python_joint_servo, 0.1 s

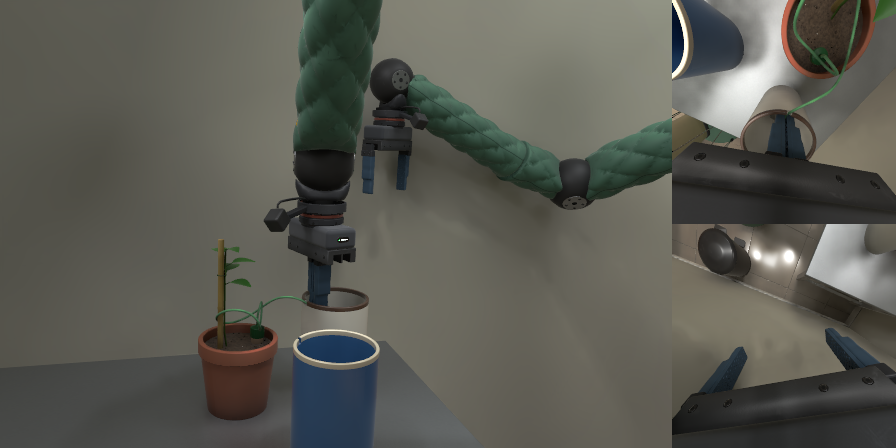R joints 59 9 -52 88 54 -116 60, 813 85 1135, 0 0 -100, 0 100 0, 110. L joints -57 135 17 109 102 -39 -63, 687 426 993, -1 0 -100, 96 -28 -1, 1. Torso joints 857. Camera 197 992 1248, 62 -76 -18, -77 -64 5
right.servo_j([1.032, 0.159, -0.912, 1.536, 0.941, -2.025, 1.040])
right.gripper.move(0.110)
left.servo_j([-0.991, 2.359, 0.301, 1.911, 1.782, -0.686, -1.095])
left.gripper.move(0.001)
torso.move(0.857)

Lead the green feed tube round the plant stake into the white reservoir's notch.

right.servo_j([1.032, 0.160, -0.912, 1.537, 0.942, -2.025, 1.040])
left.servo_j([-0.993, 2.381, 0.291, 1.922, 1.769, -0.663, -0.984])
left.gripper.move(0.000)
